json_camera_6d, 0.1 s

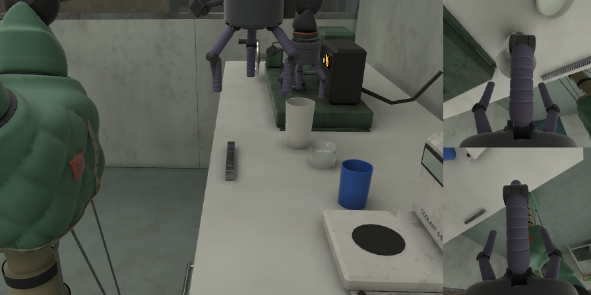R 45 -92 613, 0 91 41, -4 41 -91, 102. L 216 -144 1111, 1 91 41, -9 41 -91, 102. Camera 476, -1 -91 -41
{"right": {"position": [0.045, -0.092, 0.613], "rotation": [0.999, 0.014, -0.040, -0.042, 0.409, -0.912], "gripper": 0.102}, "left": {"position": [0.216, -0.144, 1.111], "rotation": [0.996, 0.031, -0.086, -0.092, 0.407, -0.909], "gripper": 0.102}}

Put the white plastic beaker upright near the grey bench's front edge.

{"right": {"position": [0.045, -0.092, 0.613], "rotation": [0.999, 0.013, -0.041, -0.042, 0.409, -0.911], "gripper": 0.102}, "left": {"position": [0.216, -0.144, 1.110], "rotation": [0.996, 0.029, -0.085, -0.090, 0.406, -0.909], "gripper": 0.102}}
